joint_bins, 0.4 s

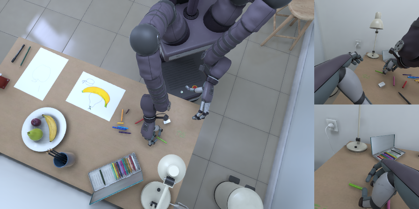R joints 15 39 -10 119 10 -30 21, 572 -390 25, 35 31 -88, 64 -76 -1, 6, tips 16 25 121, 16 59 123, 7 35 79, -9 32 70, -22 32 62. L joints -36 48 3 132 2 -51 29, 455 -188 132, 3 -72 -70, -97 15 -20, 114, tips 15 48 120, 21 -133 124, 4 -133 123, -13 -134 119, -31 -134 100. Torso joints 522. Camera 653 -418 1102, -24 7 -97, 31 95 -1

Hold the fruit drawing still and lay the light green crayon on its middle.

120 142 125 117 134 126 131 15 128 128 128 128 128 128 128 128 128 128 128 128 128 128 128 128 128 128 128 128 128 128 255 128 128 128 128 128 128 128 128 128 128 128 128 128 128 128 128
